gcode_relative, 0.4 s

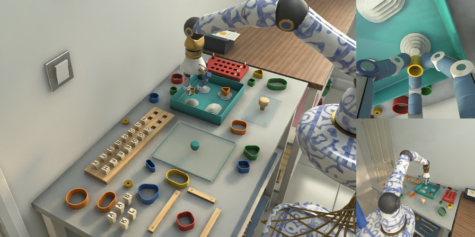R 627 78 68, 0 0 -100, 86 50 0, 16, tips 0 -16 147, 13 8 147, -15 8 146. Base. Camera 129 1099 864, 37 -68 -64, -87 -49 2

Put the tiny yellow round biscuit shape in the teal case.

G91 G1 X-0.6 Y0.3 Z-16.9 A-1.1 B0.1 C0.0 S0.9
M100 (index) 1.2 0.7 1.0
